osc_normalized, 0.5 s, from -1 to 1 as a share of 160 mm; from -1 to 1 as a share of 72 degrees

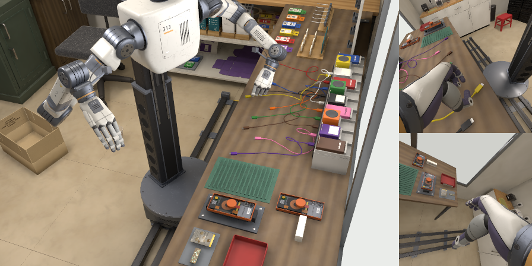R 360 -479 371, 0 0 -100, 100 0 0, 96, tips 15 -12 123, 21 106 124, 4 106 125, -13 107 122, -28 104 102. L 236 343 34, -31 -15 -94, -44 90 0, 12, tips 18 -28 106, 17 -65 108, 7 -43 75, -10 -40 66, -21 -39 59. Base. Camera 1319 -883 1237, -58 47 -66, 67 74 -6

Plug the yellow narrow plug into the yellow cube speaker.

[0.000, 0.000, 0.000, 0.000, 0.000, 0.000, -1.00, 0.000, 0.000, 0.000, 0.000, 0.000, 0.000, 0.000, 0.000, 0.000, 0.000, 0.000, 0.000, 0.000, 0.000, 0.000, -0.062, 0.081, -0.003, -0.002, 0.001, 0.290, 0.76, 0.000, 0.000, 0.000, 0.000, 0.000, 0.000, 0.000, 0.000, 0.000, 0.000, 0.000, 0.000, 0.000, 0.000, 0.000, 0.000, 0.000, 0.000]
